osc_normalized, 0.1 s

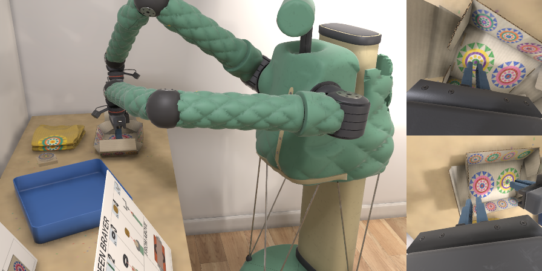R 565 -582 118, 7 22 -97, 17 96 23, 10. L 615 -423 39, 0 0 -100, -10 -100 0, 9. Base. Camera 1041 1260 825, -39 -82 -41, -90 43 0

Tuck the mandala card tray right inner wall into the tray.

[0.000, -0.005, 0.008, -0.019, -0.015, 0.114, 0.73, 0.000, 0.003, 0.070, -0.008, 0.015, 0.222, 0.70, 0.000, 0.000, 0.000]
